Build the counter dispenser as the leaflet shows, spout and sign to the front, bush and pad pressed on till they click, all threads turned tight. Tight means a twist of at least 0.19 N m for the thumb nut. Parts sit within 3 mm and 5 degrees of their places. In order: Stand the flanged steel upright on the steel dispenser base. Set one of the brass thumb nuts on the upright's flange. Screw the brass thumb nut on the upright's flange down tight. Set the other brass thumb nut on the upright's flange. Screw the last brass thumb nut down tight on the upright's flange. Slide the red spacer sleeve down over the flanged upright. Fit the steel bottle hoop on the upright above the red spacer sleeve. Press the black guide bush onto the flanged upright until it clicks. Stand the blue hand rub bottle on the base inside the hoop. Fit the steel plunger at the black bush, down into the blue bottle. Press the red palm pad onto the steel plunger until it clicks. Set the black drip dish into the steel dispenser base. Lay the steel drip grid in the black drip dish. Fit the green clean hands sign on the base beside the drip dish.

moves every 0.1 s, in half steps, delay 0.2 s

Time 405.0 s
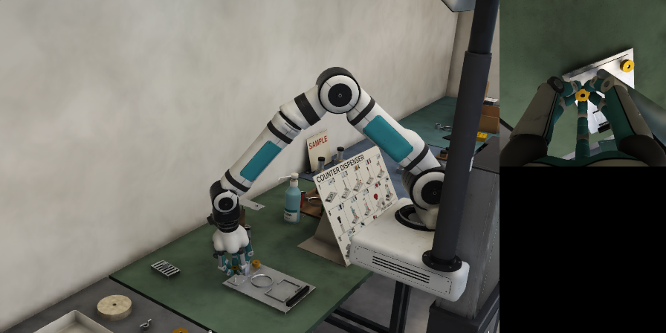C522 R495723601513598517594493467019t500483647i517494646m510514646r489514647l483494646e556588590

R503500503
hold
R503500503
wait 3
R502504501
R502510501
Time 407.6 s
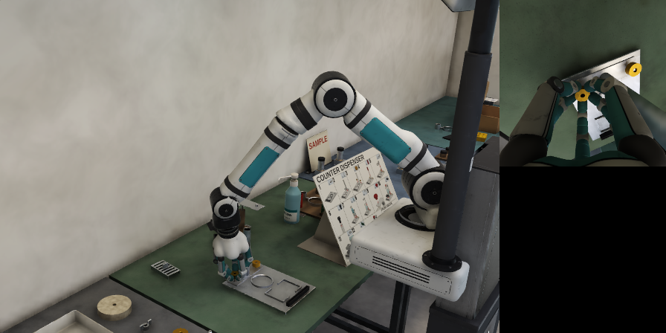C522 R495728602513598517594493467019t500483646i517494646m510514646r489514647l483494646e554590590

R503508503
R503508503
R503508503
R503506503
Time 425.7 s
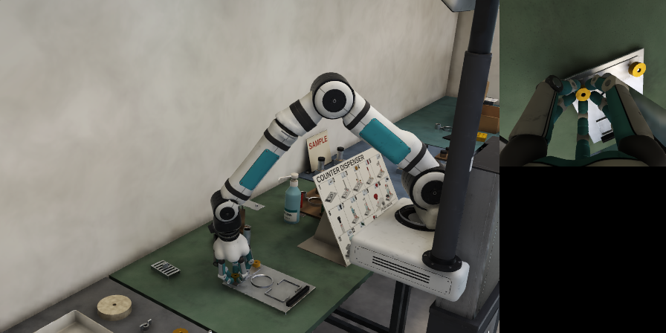C522 R495730601513598518594494466023t500480647i520493647m513515647r489515646l482493646e553591590

Rt500492500i508498500m504507500l492498501
Rt500496501i505499501l495499501
R500500500501500498500i501500501r498502501
R503500497508500496500
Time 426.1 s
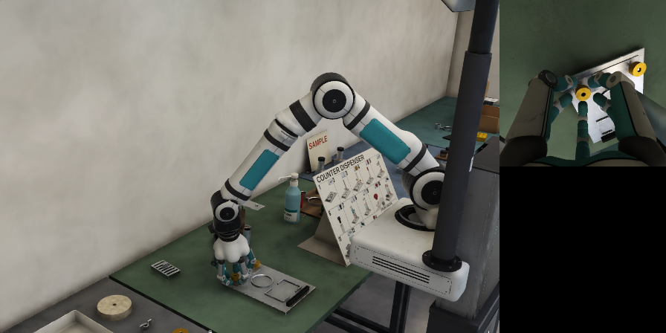C522 R495730601513598518594494466038t500472646i527491646m516521646r485521646l474492646e553591590

R502500494518500491500
R502498494524498489500
R498494496530498488500
R501494496533498491500
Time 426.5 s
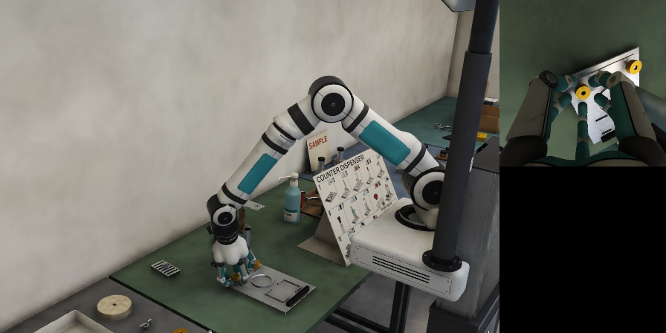C522 R496730600517595526594492466040t500472647i527491646m517522646r484523647l474492646e552593588

R501496496535498492500
R501496496535498495500
R501496496535496498500
R502496494531496500500
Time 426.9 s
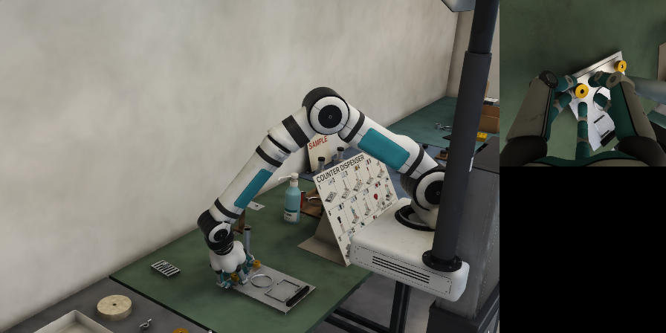C522 R495728600523585548594494466040t500472647i527491646m517523646r483523647l474492646e548598580

R501498496524496502500
R501498498517498501500
R505500504510498500500
R507500513
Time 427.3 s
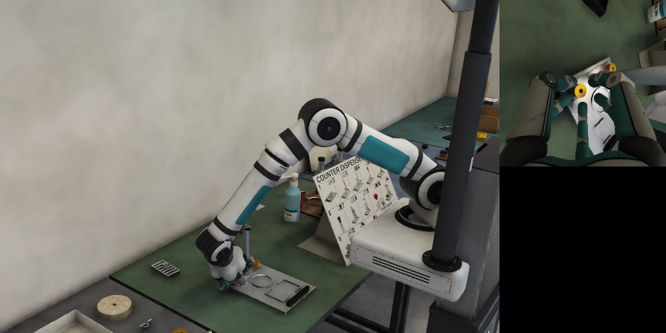C522 R495727600521573565595501468040t500472647i527491646m517523646r483523647l474492646e546604574

R508502519504512511500
R506502512511540537500
R505502507519562559500
R503502505521572569500l502499500
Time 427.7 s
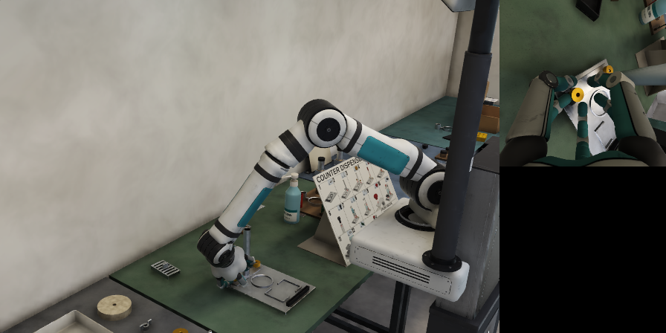C522 R496727602521571567592509462040t500472647i527491646m517523646r483523647l472492647e546604573

R503500503520574570500
R502500501520574570500l501500500
R499500502523574570500
R497502503523574570500r495494500
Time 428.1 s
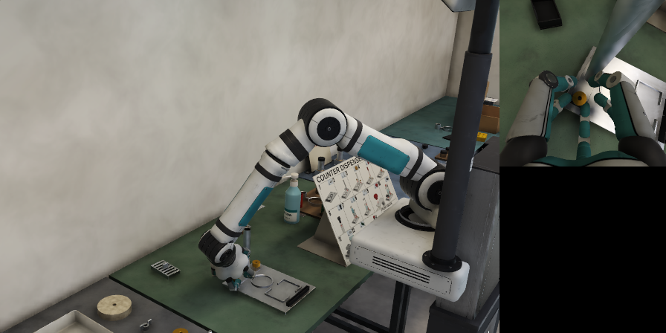C522 R497727602521571567545554429041t500472647i527491646m517523646r487527647l473491647e546604574

R499502504523574570500r493493499
R502502507523574570500r494492499
R503500505523574570500r497493499
R502500501522574572500m499500501r500498500
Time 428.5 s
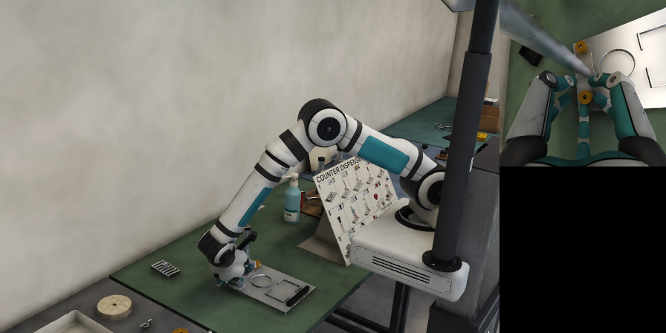C522 R496727602521571567473570434042t500472647i527491646m517523646r483524647l474491647e546604573

R499500502522572572500r502501500
R499502502521572569500m495501500r502502500
R499502504521574569500m493502500
R499502507521574572500m492503500
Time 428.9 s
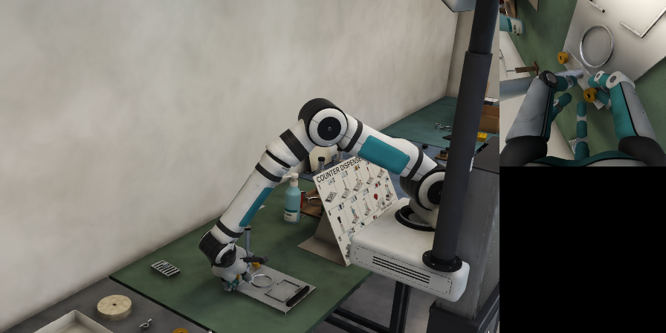C522 R496727602520571568415547476042t500472647i527491646m524519647r483521646l474491647e546604573

R501500506523574570500m491503500
R502500504523574570500m491502499
R502500501523574570500m496501499
R499502502522574572500i500504500m500499500
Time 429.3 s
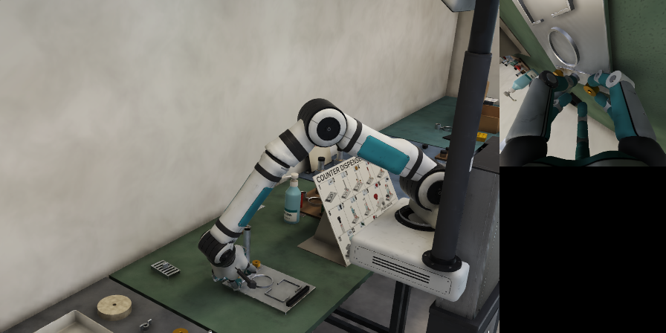C522 R496727602521571568405498532040t500472647i527488647m516523647r483522646l474491647e546604574

R497502503522574572500i501508500m503499500
R499502504523574570500i501510500
R502502507523574570500i501511500
R503500505523572570500i499508499
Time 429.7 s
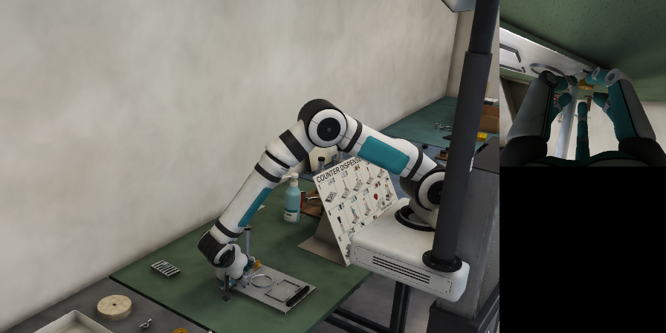C522 R496727602521571567448449569040t500472647i527486647m516523646r483522646l474491647e546604573

R502500501523572570500i499501500
R499500502522574572500t500502499i499498500
R498502506518562561500i499497500
R499502507512534533500t500504499
